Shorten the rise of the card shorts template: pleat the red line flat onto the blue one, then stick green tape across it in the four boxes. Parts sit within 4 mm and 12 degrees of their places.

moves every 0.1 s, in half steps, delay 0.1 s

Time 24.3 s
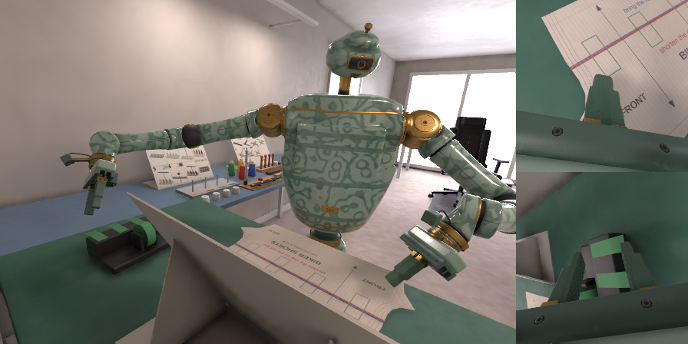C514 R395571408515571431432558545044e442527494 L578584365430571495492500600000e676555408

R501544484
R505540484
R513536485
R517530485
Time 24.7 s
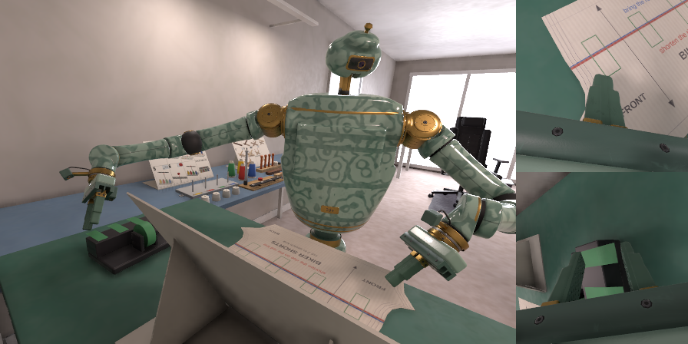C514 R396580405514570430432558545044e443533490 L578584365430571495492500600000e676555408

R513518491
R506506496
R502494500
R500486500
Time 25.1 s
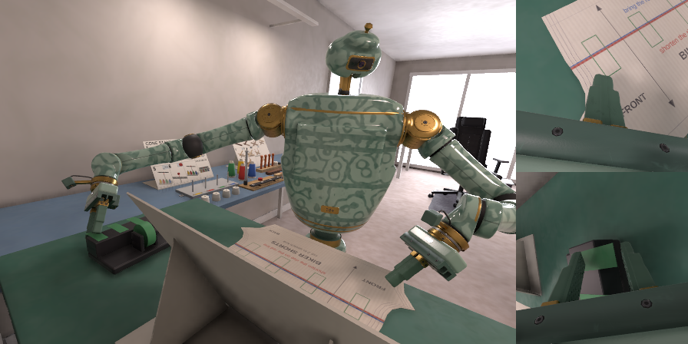C514 R398584403513571430432557545044e444535489 L578584365430571495492500600000e676555408

R500484500
R502486500
R502486500
R502486500
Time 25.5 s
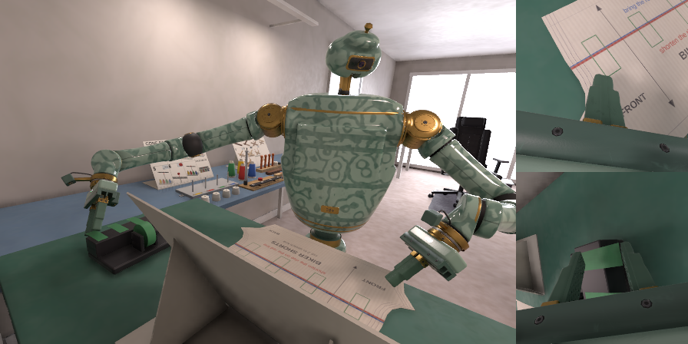C514 R398582402513571430432557545044e444534490 L578584365430571495492500600000e676555408

R500488500
R498494502500500500478
R494500506
R498504506500498498473
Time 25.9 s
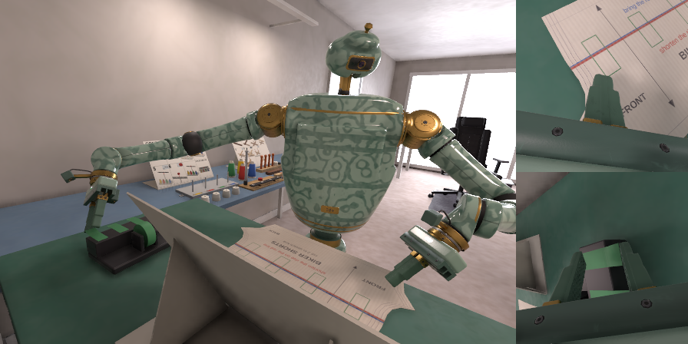C514 R397579403512571430432557546027e443533490 L578584365430571495492500600000e676555408

R498504504
hold
hold
R502498500
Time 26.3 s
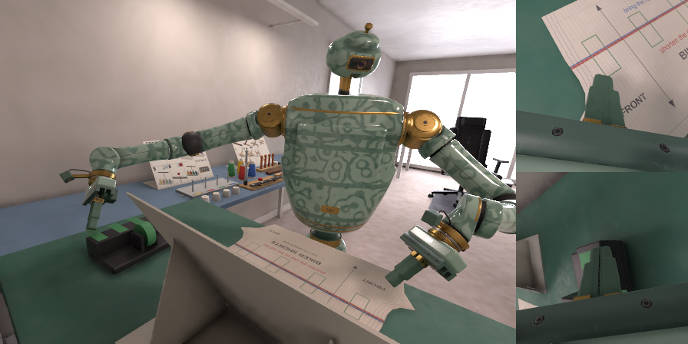C514 R397580403514571430432558545000e443533489 L578584365430571495492500600000e676555408

R506486496
R512472493
R519460491
R525454492
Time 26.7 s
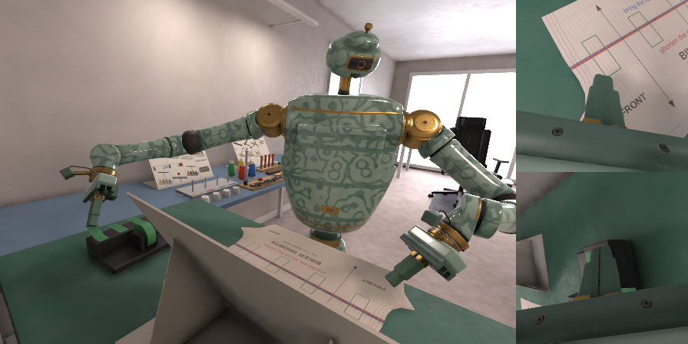C514 R398577402514571431432557545000e443532490 L578584365430571495492500600000e676555408

R535452490498498500500
R547452487498494500500
R565462484500488500500
R581474483500480502500
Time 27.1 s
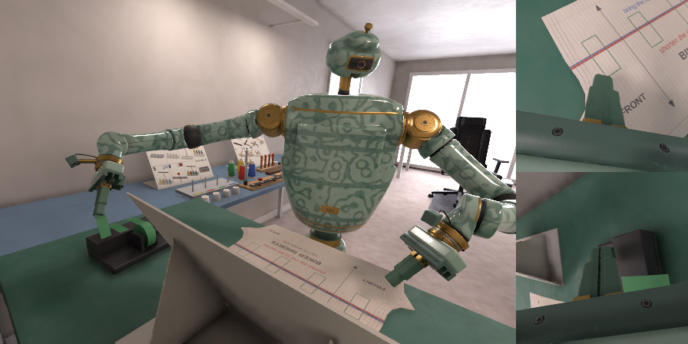C514 R406567400515570430430557543000e442527495 L578584365430571495492500600000e676555408

R597486480500474502500
R610496479500470502500
R614502477500470502500
R614504477500468502500e505524486
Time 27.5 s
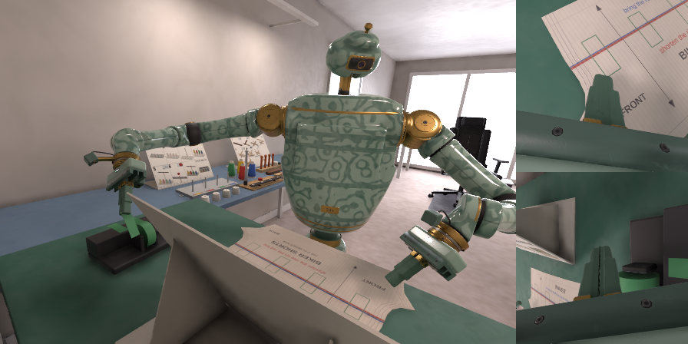C514 R427565395526571435422556530000e441525498 L578584365430571495492500600000e676555408

R614502475500468502500
R616502476498468502500
R616504478498468502500
R614504477500468502500
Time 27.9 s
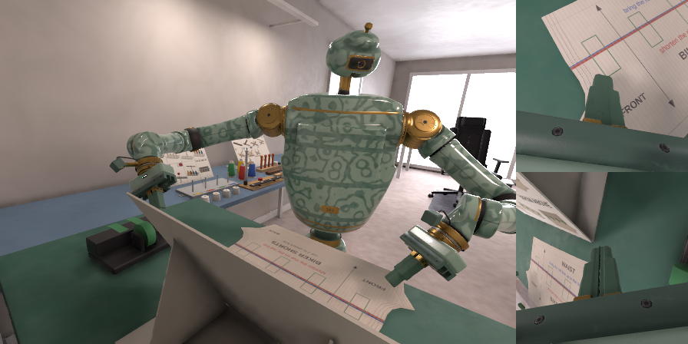C514 R451566390538571441417554511000e442530494 L578584365430571495492500600000e676555408

R614502477500468502500
R612502477500468502500
R612502479500468502500
R612502479500468502500
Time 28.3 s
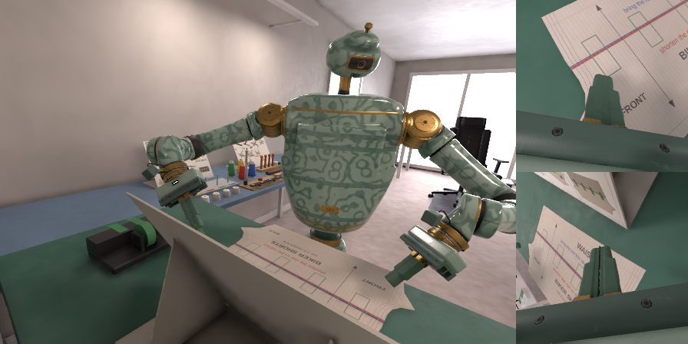C514 R471567385548572450415553494000e444536484 L578584365430571495492500600000e676555408

R614504479500470502500
R614502479500470504500
R612502479498468504500
R610502479498468502500
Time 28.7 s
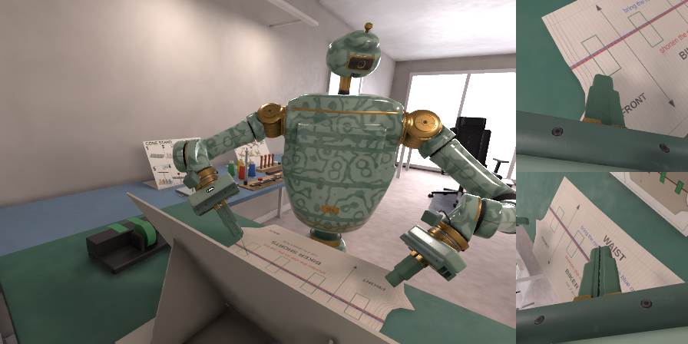C514 R498567380557574464418551473000e449541471 L578584365430571495492500600000e676555408

R610504479500468502500
R610504479500470502500
R612502479500470502500
R610502479500470504500e559508420
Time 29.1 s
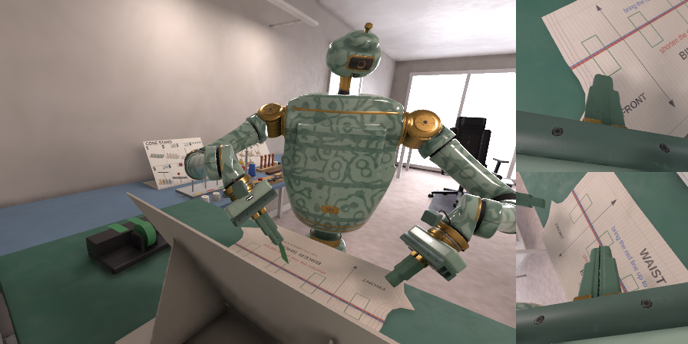C514 R521569375563574478426549455000e457544454 L578584365430571495492500600000e676555408

R610502479500470504500
R608504479498470502500
R601506481498472502500
R591512482500476502500
